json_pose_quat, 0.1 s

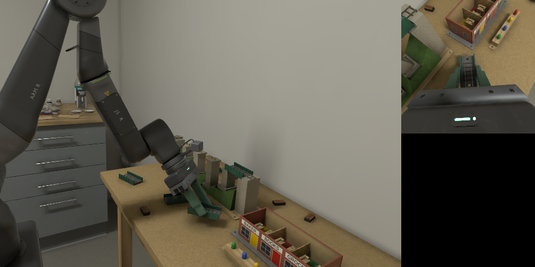R 542 -137 48, 40 -50 -77, -78 -62 0, 37. Base. Camera 159 -662 419, 55 80 -26, 83 -55 6
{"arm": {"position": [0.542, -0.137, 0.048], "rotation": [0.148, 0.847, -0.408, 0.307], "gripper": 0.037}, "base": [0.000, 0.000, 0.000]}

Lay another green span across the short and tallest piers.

{"arm": {"position": [0.558, -0.125, 0.092], "rotation": [0.160, 0.830, -0.441, 0.300], "gripper": 0.027}}
